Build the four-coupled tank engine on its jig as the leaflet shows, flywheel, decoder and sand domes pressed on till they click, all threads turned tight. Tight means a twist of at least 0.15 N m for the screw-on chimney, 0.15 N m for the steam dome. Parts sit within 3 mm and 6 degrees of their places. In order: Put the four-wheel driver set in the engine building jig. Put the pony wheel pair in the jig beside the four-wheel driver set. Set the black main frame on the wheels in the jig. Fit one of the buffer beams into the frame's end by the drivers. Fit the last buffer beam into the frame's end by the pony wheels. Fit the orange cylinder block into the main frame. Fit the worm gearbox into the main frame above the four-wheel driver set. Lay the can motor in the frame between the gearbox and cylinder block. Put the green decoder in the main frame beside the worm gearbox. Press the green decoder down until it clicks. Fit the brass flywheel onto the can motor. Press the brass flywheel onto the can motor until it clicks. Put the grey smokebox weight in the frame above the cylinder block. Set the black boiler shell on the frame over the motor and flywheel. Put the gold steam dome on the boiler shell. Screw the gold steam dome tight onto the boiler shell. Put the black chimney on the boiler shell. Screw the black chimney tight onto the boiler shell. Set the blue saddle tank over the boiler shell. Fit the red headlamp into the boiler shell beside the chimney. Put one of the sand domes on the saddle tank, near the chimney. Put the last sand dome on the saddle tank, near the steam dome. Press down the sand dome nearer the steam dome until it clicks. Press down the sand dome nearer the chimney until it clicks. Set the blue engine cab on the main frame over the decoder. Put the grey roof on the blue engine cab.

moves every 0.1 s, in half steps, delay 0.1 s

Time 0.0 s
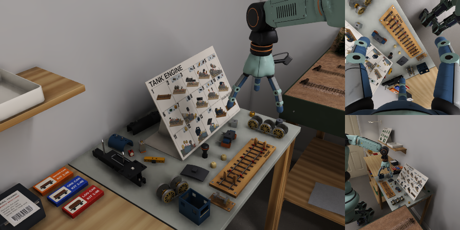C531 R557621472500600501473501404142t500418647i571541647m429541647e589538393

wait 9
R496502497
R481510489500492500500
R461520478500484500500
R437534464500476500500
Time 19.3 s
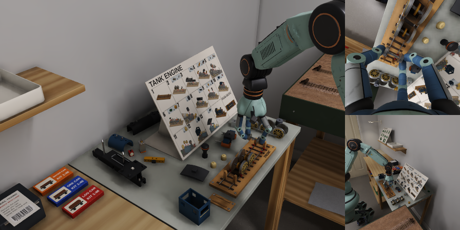C531 R560661485499600500421499562030t500451647i508506646m491506647e582550416

R526536540
R511536518
R503530505
R500518500
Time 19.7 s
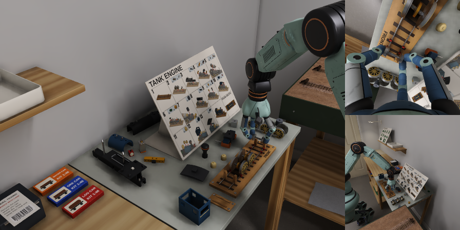C531 R564669491499600501421499562030t500451647i508506646m491506647e581554423

hold
hold
hold
R500502498503500496500
R500504498505498493500
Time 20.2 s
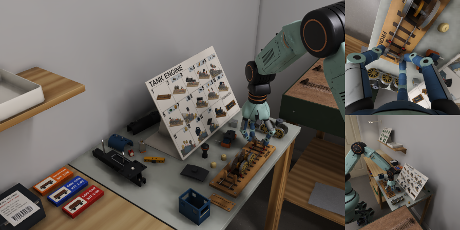C531 R564670491501600502421500562030t500451647i508506646m491506647e581554423

R500506498505498493500
R500510498
R498512500502500498500
R500510500
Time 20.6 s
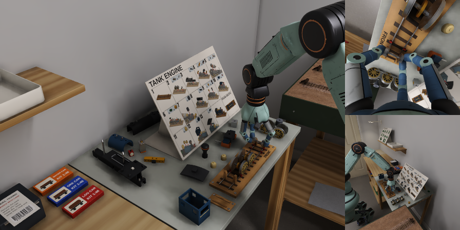C531 R564671490504600504421501561030t500451647i508506646m491506647e580554422

R500510500
R500510500
R500512500
R500512500
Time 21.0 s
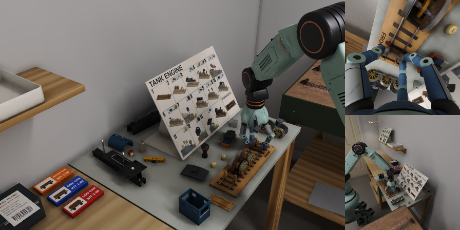C531 R564674490504600504421501561030t500451647i508506646m491506647e579555423

R500510500
R500506500
hold
R500504500m501495499
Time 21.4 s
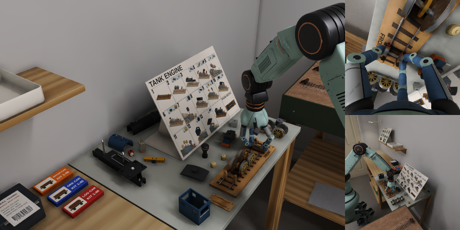C531 R564675491504600505421500561030t500451647i508505646m491505646e579556424

hold
R500500500i499495499m501496499
hold
hold
Ri499495498
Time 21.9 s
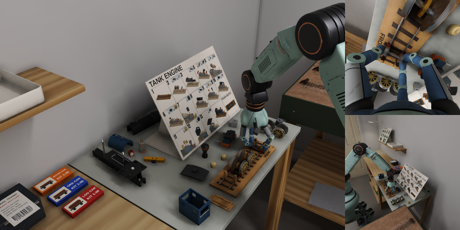C531 R564675490504600505421500561030t500451647i508505646m491505647e579556424

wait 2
Rt500506499i499497499m501497499
R500500498t500501500i500499500m500499500
Rt500499500i501501500m499501500
Rt500497500i503502500m497502500
Rt500494500i509504500m491504500
